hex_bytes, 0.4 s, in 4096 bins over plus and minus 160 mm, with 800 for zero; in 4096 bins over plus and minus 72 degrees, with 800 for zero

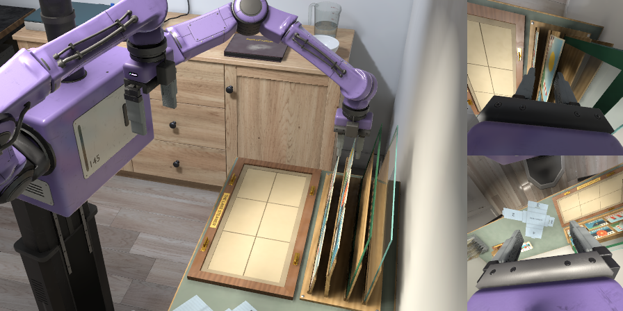R -155 564 902, 0 100 0, 45 0 89, 94. L 311 911 1252, 0 100 0, 97 0 -26, 40. Base. Camera 1068, -1 59 81, 100 1 0

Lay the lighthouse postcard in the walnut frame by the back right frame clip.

8008008008008008000007FF7FF8007F78067FFBE5800800800
